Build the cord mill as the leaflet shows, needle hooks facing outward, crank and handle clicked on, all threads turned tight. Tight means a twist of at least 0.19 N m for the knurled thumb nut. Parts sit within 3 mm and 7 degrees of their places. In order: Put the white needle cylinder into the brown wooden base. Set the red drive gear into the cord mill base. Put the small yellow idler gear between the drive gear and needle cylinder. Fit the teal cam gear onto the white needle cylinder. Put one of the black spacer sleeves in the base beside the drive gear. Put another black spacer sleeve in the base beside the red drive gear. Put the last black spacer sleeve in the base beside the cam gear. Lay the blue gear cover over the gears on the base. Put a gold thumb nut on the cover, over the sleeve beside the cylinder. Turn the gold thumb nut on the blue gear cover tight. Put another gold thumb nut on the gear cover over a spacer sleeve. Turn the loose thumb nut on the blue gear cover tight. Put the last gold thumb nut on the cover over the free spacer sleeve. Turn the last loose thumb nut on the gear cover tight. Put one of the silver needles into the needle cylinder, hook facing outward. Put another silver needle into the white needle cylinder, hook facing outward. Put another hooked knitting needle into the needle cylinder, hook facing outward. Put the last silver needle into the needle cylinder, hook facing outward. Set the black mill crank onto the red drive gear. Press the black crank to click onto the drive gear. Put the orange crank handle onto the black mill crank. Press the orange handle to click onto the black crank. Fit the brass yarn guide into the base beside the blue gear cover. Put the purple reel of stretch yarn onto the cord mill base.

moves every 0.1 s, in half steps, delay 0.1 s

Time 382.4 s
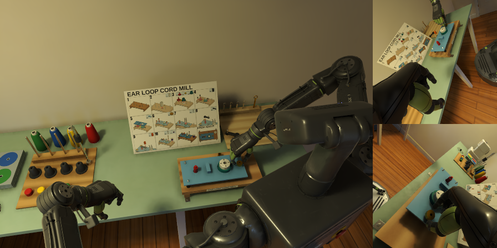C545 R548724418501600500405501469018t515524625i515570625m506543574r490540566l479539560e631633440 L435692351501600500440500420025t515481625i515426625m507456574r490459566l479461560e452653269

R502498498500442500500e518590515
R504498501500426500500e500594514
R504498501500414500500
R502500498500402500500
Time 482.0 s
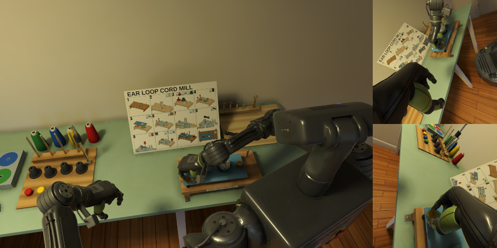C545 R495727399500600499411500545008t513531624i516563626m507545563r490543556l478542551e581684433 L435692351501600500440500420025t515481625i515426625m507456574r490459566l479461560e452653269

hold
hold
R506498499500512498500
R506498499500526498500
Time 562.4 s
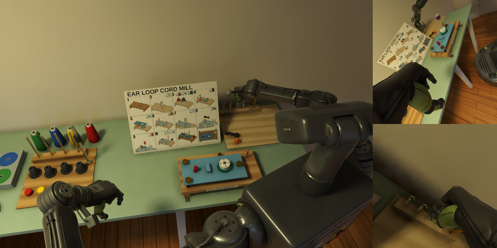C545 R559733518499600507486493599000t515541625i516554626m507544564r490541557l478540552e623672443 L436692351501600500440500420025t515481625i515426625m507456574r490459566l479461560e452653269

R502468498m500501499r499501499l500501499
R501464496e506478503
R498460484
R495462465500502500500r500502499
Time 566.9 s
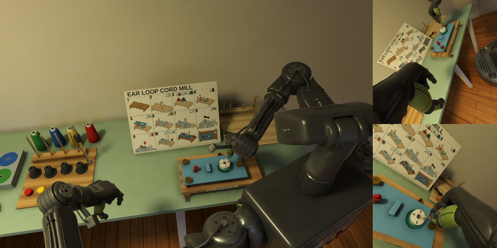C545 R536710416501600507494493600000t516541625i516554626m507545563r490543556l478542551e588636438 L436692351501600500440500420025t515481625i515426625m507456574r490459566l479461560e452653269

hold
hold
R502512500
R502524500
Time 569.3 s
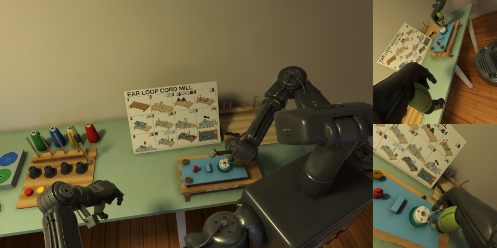C545 R536717416500600507493493600006t515532624i516562626m507543571r490541564l478540558e586641439 L436692351501600500440500420025t515481625i515426625m507456574r490460566l479461560e452653269

R502496498m499500502
R502482498m500500502
R502468498m500501502r500499501l500499501
R502458500e509466495
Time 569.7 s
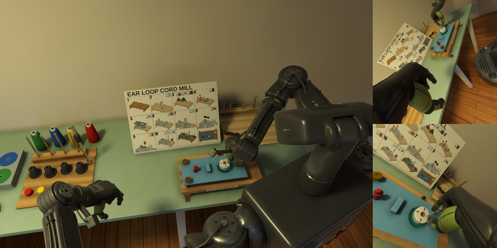C545 R536714416500600507493493600005t515532624i516562626m506543573r490541565l479540559e587640439 L435692351501600500440500420025t515481625i515426625m507456574r490460566l479461560e452653269

R503456505e513466496
R505462519500498500500
R510474542t500499500
R514490573500496500500
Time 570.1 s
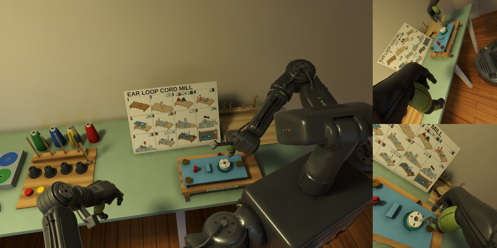C545 R537706419500600507492493599006t515532624i516562626m506544574r490540566l478539560e590634439 L435692351501600500440500420025t515481625i515426625m507456574r490460566l479461560e452653269

R517504595500494500500
R518512605500492500500
R518514605502492500500e571510510
R518516603502492502500e562510505
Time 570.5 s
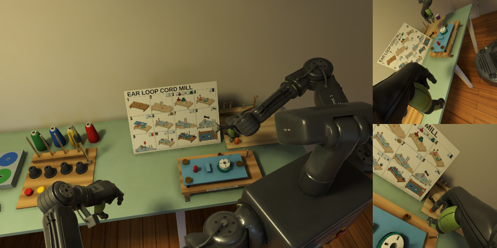C545 R540708440500600506488494599007t515531624i516562626m506544574r490540566l478539560e607635442 L436692351501600500440500420025t515481625i515426625m507456574r490460566l479461560e452653269

R518514603502492502500e560516504
R518514603502494500500e548516503
R520516604500494500500e538516501
R518514603500492502500e532516500
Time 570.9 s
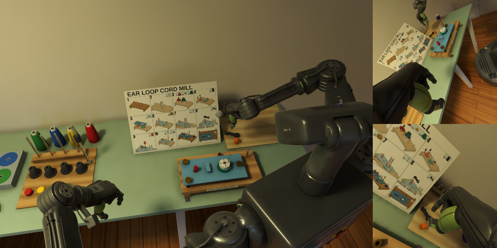C545 R543712462500600507482493598007t515531624i516562626m506544574r490540566l478539560e619638443 L436692351501600500440500420025t515481625i515426625m507456574r490460566l479461560e452653269

R518514603502492502500
R518514603502494502500
R518514603502494502500
R518514603502494502500e495516503
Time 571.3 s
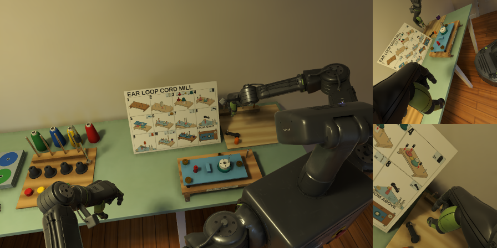C545 R546715485499600506477493597007t515531624i516562626m506544574r490540566l478539560e625642443 L436692351501600500440500420025t515481625i515426625m507456574r490460566l479461560e452653269

R516514601502492500500
R516514601502492500500
R515520597500494502500
R512526574500496502500
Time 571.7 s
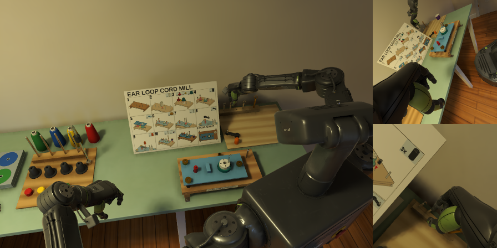C545 R550719507498600507471493596007t515531624i516562626m506544574r490540566l478539560e622647444 L435692351501600500440500420025t515481625i515426625m507456574r490460566l479461560e452653269

R507530547502496502500
R501520522
R501506506
hold
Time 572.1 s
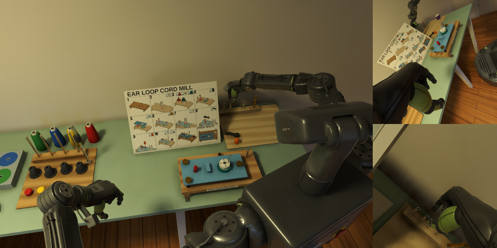C545 R551724517498600507469493595007t515531624i516562626m506544574r490540566l478539560e618653445 L436692351501600500440500420025t515481625i515426625m507456574r490459566l479461560e452653269

hold
hold
hold
R500512498500502500500
R499528496
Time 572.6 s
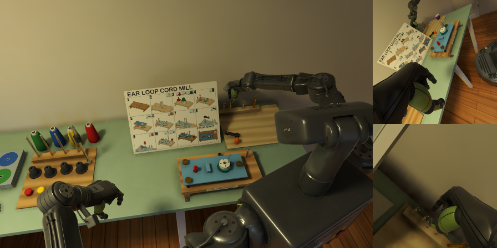C545 R551724517497600507469492595007t515531624i516562626m506544574r490540566l478539560e618653445 L436692351501600500440500420025t515481625i515426625m507456574r490460566l479461560e452653269

R501538496500502500500e484514502
R500536498t500505500i500494500
R502528500500500500500
R504522499t500505500i501493500
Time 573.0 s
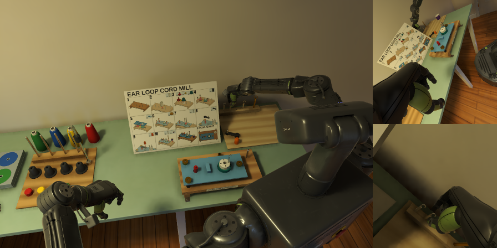C545 R551731516498600507471493595006t515532624i516561626m506544574r490540566l478539560e615656445 L435692351501600500440500420025t515481625i515426625m507456574r490460566l479461560e452653269

R502510498t500505500i501493500
Rt500505500i501494499
R502498498t500505500
Rt500503499i500496499
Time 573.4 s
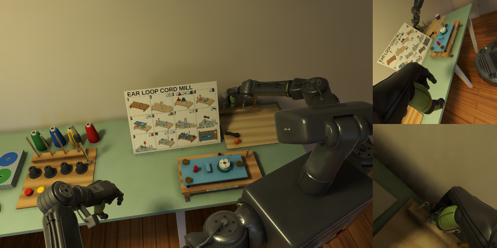C545 R551734516498600507471493595000t515538625i516554626m506544574r490540566l478539560e615658445 L436692351501600500440500420025t515481625i515426625m507456574r490460566l479461560e452653269

Rt500506497i501492497m500500498r500500498l501501498
Rt501510496i502487495m500500497r500500497
Rt501511496i502487495m500500497l501500497
Rm500500497r500500497l501500497
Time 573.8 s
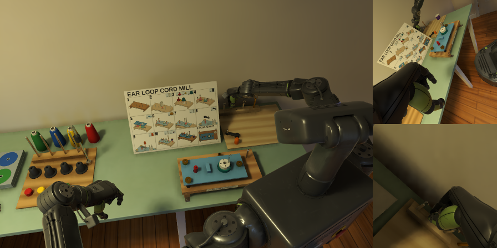C545 R551735516498600507471493595000t515539624i516553626m506544573r490540565l479539558e615658445 L436692351501600500440500420025t515481625i515426625m507456574r490460566l479461560e452653269

Rm500500497r500500497
Rm500500497r500500497l500500498
Rm500500497r500500497l500500498
hold
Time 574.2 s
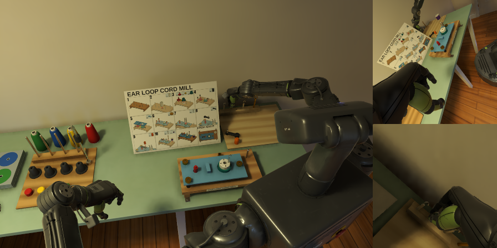C545 R551735516498600507471493595000t515539624i516553626m506544568r490540561l479539555e615658445 L436692351501600500440500420025t515481625i515426625m507456574r490460566l479461560e452653269

Rm500500497r500501497l500501498
R502494498
R502488498m500500497l500501498
R502478498
R502472498m500501498r499501499
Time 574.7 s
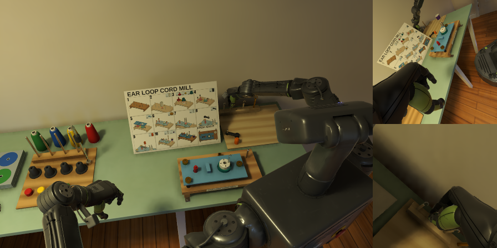C545 R551734516498600507471493595000t515539624i516552626m506544565r490541558l479540553e615657445 L436692351501600500440500420025t515481625i515426625m507456574r490460566l479461560e452653269

R502466498
R502460500l500501499
R502448500r500501499
R502438498
